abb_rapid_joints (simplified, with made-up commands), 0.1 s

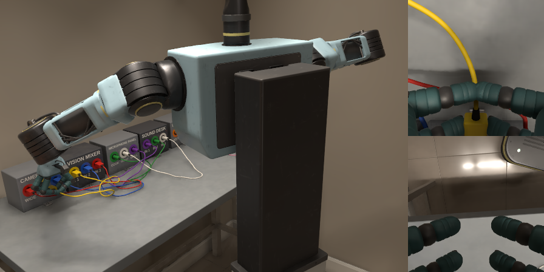R joints 32 96 -55 128 80 -69 -69, 330 -369 141, 0 0 -100, -25 97 0, 24, tips 19 -20 109, 19 20 109, -19 20 109, -19 -20 109. L joints 50 46 -58 65 65 -80 -58, 536 370 55, 0 0 -100, -31 95 0, 0, tips 19 4 107, 19 -5 107, -19 -15 107, -19 15 107. Torso joints 834. Base. Camera -697 551 641, 81 -49 -33, -53 -85 -4
T_ROB_R: MoveAbsJ [32.1,95.8,-54.8,127.7,80.0,-69.1,-69.1], v10, fine, tool0;
T_ROB_R: g_MoveTo 24.4;
T_ROB_R: Set_thumb [18.6,-20.2,109.3];
T_ROB_R: Set_index [18.6,20.4,109.1];
T_ROB_R: Set_middle [-18.6,19.9,109.2];
T_ROB_R: Set_ring [-18.6,-20.3,109.2];
T_ROB_L: MoveAbsJ [50.1,45.9,-58.0,65.3,65.4,-80.0,-58.3], v10, fine, tool0;
T_ROB_L: g_MoveTo 0.0;
T_ROB_L: Set_thumb [18.6,4.5,106.7];
T_ROB_L: Set_index [18.6,-4.9,106.5];
T_ROB_L: Set_middle [-18.6,-15.1,107.5];
T_ROB_L: Set_ring [-18.6,14.8,107.3];
Set_torso [834.0];
Set_base [0.0,0.0,0.0];

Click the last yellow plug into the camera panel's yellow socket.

T_ROB_R: g_MoveTo 24.6;
T_ROB_R: Set_index [18.6,20.3,108.8];
T_ROB_R: Set_middle [-18.6,19.8,109.3];
T_ROB_R: Set_ring [-18.6,-20.2,109.3];
T_ROB_L: MoveAbsJ [50.2,45.7,-57.9,64.9,65.2,-79.7,-58.3], v20, fine, tool0;
T_ROB_L: Set_thumb [18.6,-9.1,93.5];
T_ROB_L: Set_index [18.6,14.5,85.8];
T_ROB_L: Set_middle [-18.6,6.9,85.7];
T_ROB_L: Set_ring [-18.6,-7.2,85.6];
